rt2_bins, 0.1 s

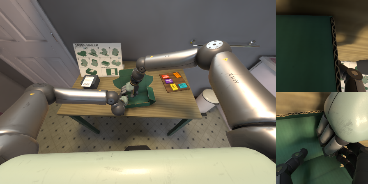R 534 63 867, -1 34 -94, -4 94 34, 69, tips 0 -42 145, 23 45 146, 0 44 147, -23 40 147. L 537 110 837, 76 4 -65, -5 100 1, 4, tips 0 16 144, 23 -7 146, 0 -6 143, -23 -4 143. Base. Camera 125 -2 1460, 60 -2 -80, -3 -100 0

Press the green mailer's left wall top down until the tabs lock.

0 128 129 133 128 128 129 145 128 128 128 128 128 128 128 127 128 128 128 128 128 128 128 128 128 128 255 128 128 128 128 128 128 128 128 128 128 128 128 128 128 128
